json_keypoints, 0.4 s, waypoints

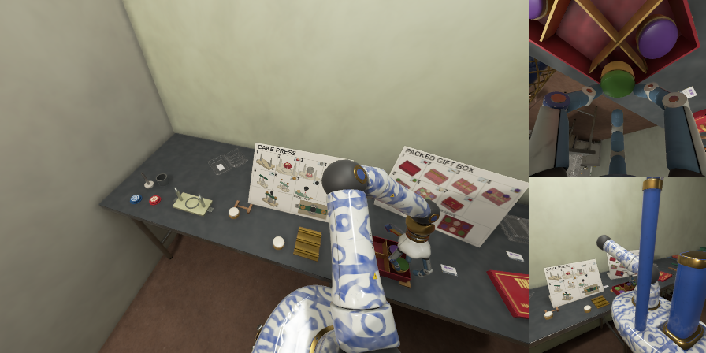R 406 -230 83, -24 -25 -94, 30 -94 18, 44, tips 0 -33 147, 29 17 147, -21 12 144. Base. Camera 16 176 813, 65 21 -73, 31 -95 0
{"arm": {"points": [434.6, -199.3, 195.6, 396.0, -199.8, 77.5, 415.3, -260.1, 89.0], "thumb": [0.0, -32.8, 146.7], "index": [28.7, 16.6, 147.3], "middle": [-21.3, 11.9, 144.5]}, "base": [0.0, 0.0, 0.000]}

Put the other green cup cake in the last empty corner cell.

{"arm": {"points": [433.9, -201.5, 171.5, 397.7, -209.1, 54.8, 412.3, -254.9, 63.5], "thumb": [0.0, -26.3, 144.9], "index": [22.5, 8.6, 145.0], "middle": [-21.1, 11.7, 144.4]}}
